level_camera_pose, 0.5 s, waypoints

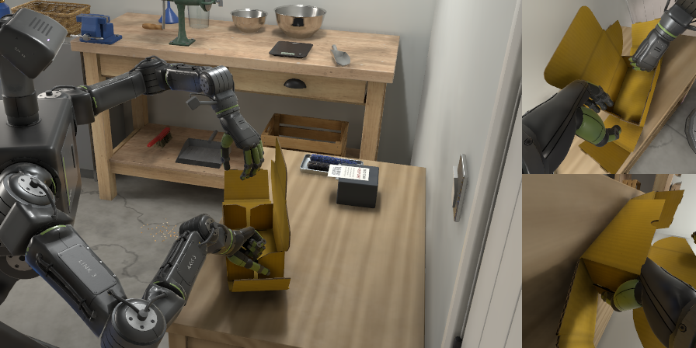R 28 838 1124, 77 63 -8, -3 16 99, 0, tips 13 38 124, 17 50 125, 6 46 63, -10 43 56, -22 42 51. L -45 689 1328, -12 99 2, -80 -11 59, 40, tips 16 -21 123, 21 -75 125, 4 -76 125, -13 -77 122, -27 -79 109. Base. Camera 871, 1 47 88, 100 -3 0
R507710531577563492497516599000t500500500i500500500m500500500r500500500l500500500 L489672582488599502420489559040t500500500i500500500m500500500r500500500l500500500 B500500500

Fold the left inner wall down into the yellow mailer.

R507712531576564490498518598000t505524489i505476488m500499500l501499501 L491666599516598493464513592044t500503500i500498500
